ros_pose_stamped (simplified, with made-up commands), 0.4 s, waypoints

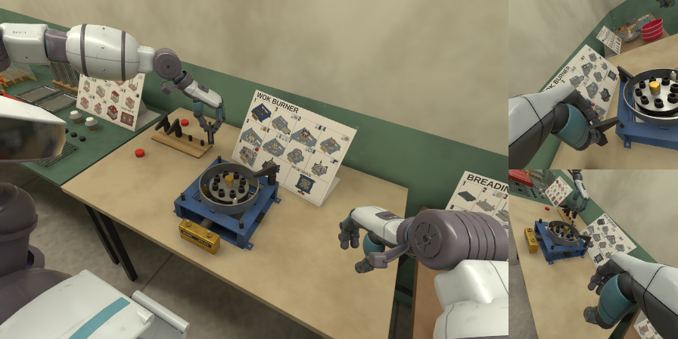R 504 -428 242, -1 -1 -100, 82 58 -1, 36, tips 21 30 153, 34 86 154, 9 87 154. L 785 147 200, 0 -3 -100, -57 82 -2, 5, tips 22 -45 153, 33 -71 154, 9 -70 155. Base. Camera 102 -350 768, 67 30 -68, 46 -88 6
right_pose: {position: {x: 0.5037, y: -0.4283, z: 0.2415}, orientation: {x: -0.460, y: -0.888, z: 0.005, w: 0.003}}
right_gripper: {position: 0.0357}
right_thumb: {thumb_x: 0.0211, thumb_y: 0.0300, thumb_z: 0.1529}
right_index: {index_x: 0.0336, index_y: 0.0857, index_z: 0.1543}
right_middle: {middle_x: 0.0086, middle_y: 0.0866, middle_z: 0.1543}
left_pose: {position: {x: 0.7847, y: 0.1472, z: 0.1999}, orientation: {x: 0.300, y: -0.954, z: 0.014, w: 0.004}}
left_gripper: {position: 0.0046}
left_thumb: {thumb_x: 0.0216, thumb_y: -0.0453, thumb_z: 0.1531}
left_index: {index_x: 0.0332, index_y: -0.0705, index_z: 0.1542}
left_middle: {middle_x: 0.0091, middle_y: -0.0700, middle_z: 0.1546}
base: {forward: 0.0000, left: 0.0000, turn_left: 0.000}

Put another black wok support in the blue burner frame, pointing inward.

right_pose: {position: {x: 0.5034, y: -0.4285, z: 0.2414}, orientation: {x: -0.460, y: -0.888, z: 0.005, w: 0.003}}
right_gripper: {position: 0.0362}
right_thumb: {thumb_x: 0.0213, thumb_y: 0.0301, thumb_z: 0.1529}
right_index: {index_x: 0.0336, index_y: 0.0851, index_z: 0.1544}
left_pose: {position: {x: 0.7571, y: 0.0890, z: 0.1964}, orientation: {x: 0.380, y: -0.925, z: 0.022, w: 0.000}}
left_gripper: {position: 0.0000}
left_thumb: {thumb_x: 0.0236, thumb_y: -0.0645, thumb_z: 0.1466}
left_index: {index_x: 0.0317, index_y: -0.0617, index_z: 0.1509}
left_middle: {middle_x: 0.0082, middle_y: -0.0606, middle_z: 0.1500}
base: {forward: -0.0002, left: -0.0001, turn_left: 0.000}
